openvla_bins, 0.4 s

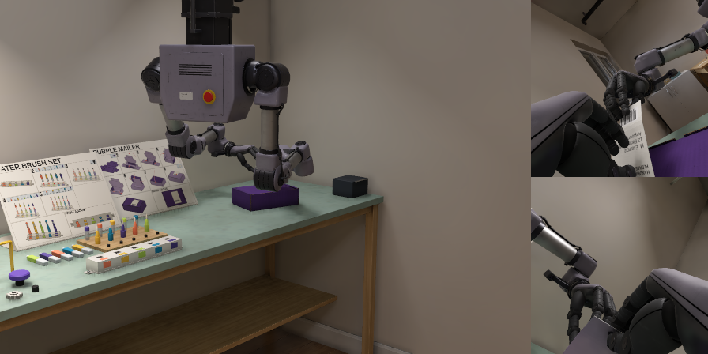R 20 -63 2954, -45 38 81, -28 -92 28, 0, tips 15 40 123, 21 50 125, 5 52 124, -11 47 121, -28 48 109. L -39 -41 3018, 57 80 -15, -67 57 48, 21, tips 15 -29 124, 22 -65 125, 5 -65 126, -12 -65 122, -32 -66 110. Base. Camera 693, 0 -98 -19

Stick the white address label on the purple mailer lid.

128 128 128 128 128 128 0 128 128 128 128 128 128 128 128 128 128 128 128 128 128 128 128 128 128 128 128 128 54 128 128 128 128 128 128 128 128 128 128 128 128 128 128 128 122 139 127
